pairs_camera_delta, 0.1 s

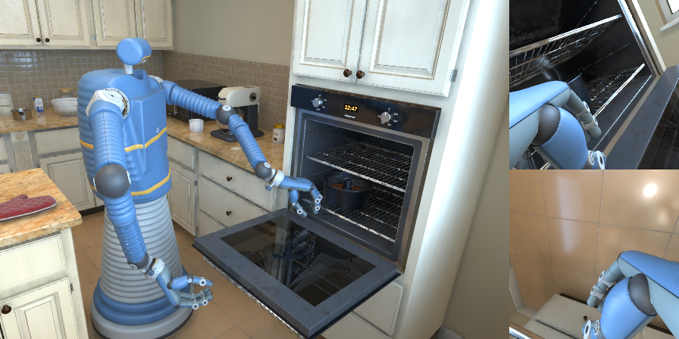R -198 504 1494, 97 2 24, -7 97 21, 30, tips 27 47 198, 37 103 199, 8 103 199, -22 103 194. L 273 207 1795, 36 88 31, -93 36 6, 30, tips 27 -46 198, 37 -103 200, 7 -102 199, -21 -99 192. Camera 1625, 4 -93 -35

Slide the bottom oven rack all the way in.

R: position x=+2 y=+3 z=+2 rotation rx=+0.0 ry=-0.3 rz=+1.6 grip=+1 thumb thumb_x=+0 thumb_y=+0 thumb_z=+0 index index_x=-1 index_y=+0 index_z=+0 middle middle_x=+0 middle_y=+0 middle_z=+0 ring ring_x=+0 ring_y=+0 ring_z=+0 | L: position x=+5 y=-1 z=+6 rotation rx=+0.0 ry=-0.3 rz=-0.3 grip=+1 thumb thumb_x=+0 thumb_y=+1 thumb_z=+1 index index_x=+1 index_y=+0 index_z=+0 middle middle_x=+0 middle_y=+0 middle_z=+0 ring ring_x=-1 ring_y=-6 ring_z=+2
